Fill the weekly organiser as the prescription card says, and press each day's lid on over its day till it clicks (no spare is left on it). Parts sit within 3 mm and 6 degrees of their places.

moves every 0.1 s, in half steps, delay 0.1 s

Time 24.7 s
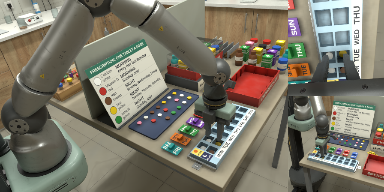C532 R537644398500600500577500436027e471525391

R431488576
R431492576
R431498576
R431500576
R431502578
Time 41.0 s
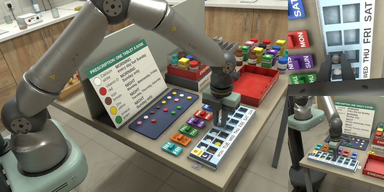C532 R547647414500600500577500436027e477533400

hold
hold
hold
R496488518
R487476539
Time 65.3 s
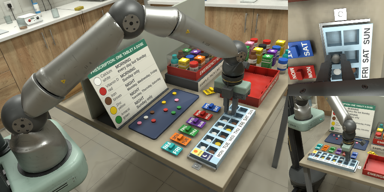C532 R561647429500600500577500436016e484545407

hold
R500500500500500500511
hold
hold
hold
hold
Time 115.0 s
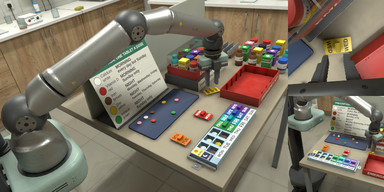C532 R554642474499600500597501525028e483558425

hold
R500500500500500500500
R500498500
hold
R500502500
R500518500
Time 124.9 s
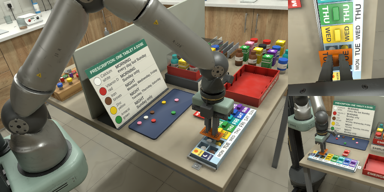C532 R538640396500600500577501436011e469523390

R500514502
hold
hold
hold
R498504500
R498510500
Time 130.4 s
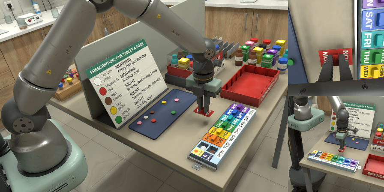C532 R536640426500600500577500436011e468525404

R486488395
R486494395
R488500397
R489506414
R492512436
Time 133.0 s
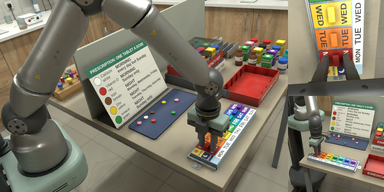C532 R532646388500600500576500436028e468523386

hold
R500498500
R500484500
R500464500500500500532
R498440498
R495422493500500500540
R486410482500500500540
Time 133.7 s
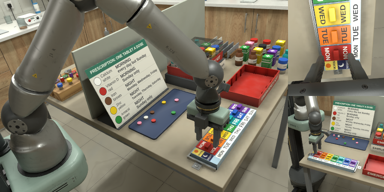C532 R532639388500600500576500436060e464519386

R477408473500500500540
R470422466
R469442463
R481470477
R493490493
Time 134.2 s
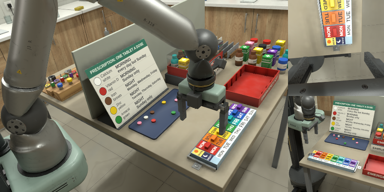C532 R525617380500600500576500436110e449509383

hold
hold
hold
R502502500
hold
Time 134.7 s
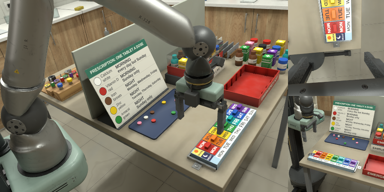C532 R524616380500600500576500436110e448509383

hold
hold
hold
hold
hold
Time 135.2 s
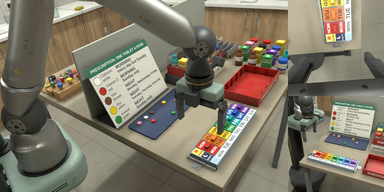C532 R525616380500600500576500436110e448509383

done
